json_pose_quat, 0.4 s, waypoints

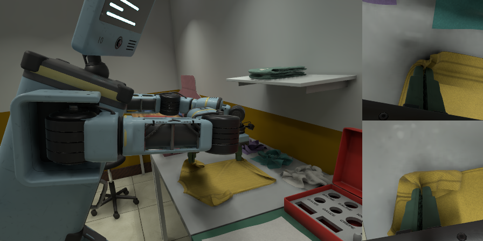R 434 142 59, 0 38 -92, 100 -2 -1, 3. L 661 135 22, -1 -1 -100, 0 -100 1, 2. Base. Camera 156 -747 466, 26 94 -24, 95 -29 -10
{"right": {"position": [0.434, 0.142, 0.059], "rotation": [0.141, -0.701, -0.686, -0.135], "gripper": 0.003}, "left": {"position": [0.661, 0.135, 0.022], "rotation": [0.004, 1.000, -0.002, -0.006], "gripper": 0.002}, "base": [0.000, 0.000, 0.000]}

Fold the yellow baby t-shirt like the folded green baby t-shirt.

{"right": {"position": [0.434, 0.131, 0.073], "rotation": [0.145, -0.702, -0.684, -0.136], "gripper": 0.005}, "left": {"position": [0.661, 0.134, 0.027], "rotation": [0.001, 1.000, -0.004, -0.006], "gripper": 0.005}}
